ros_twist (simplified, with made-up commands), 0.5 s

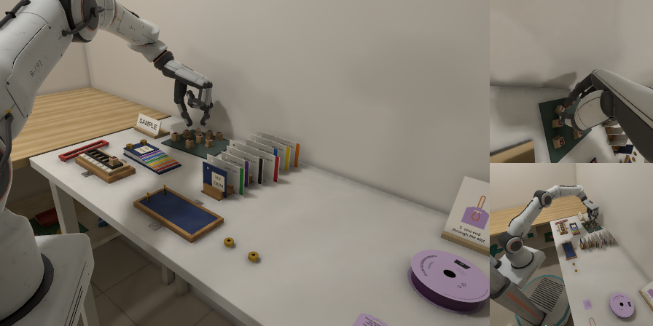R 744 -316 61, -17 -5 -98, 0 -100 5, 8, tips 30 44 177, 29 88 178, 8 57 91, -14 53 84, -30 53 77. Base. Camera -332 -272 444, 88 -17 -44, -17 -98 4

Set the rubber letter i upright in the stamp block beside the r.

twist: {linear: {x: 0.006, y: -0.012, z: -0.032}, angular: {x: 0.00, y: 0.00, z: 0.00}}
gripper: {position: 0.008}
thumb: {thumb_x: 0.000, thumb_y: 0.000, thumb_z: 0.000}
index: {index_x: 0.000, index_y: 0.000, index_z: 0.000}
middle: {middle_x: 0.000, middle_y: 0.000, middle_z: 0.000}
ring: {ring_x: 0.000, ring_y: 0.000, ring_z: 0.000}
little: {little_x: 0.000, little_y: 0.000, little_z: 0.000}
cmd_vel: {linear: {x: 0.000, y: 0.000}, angular: {z: 0.000}}
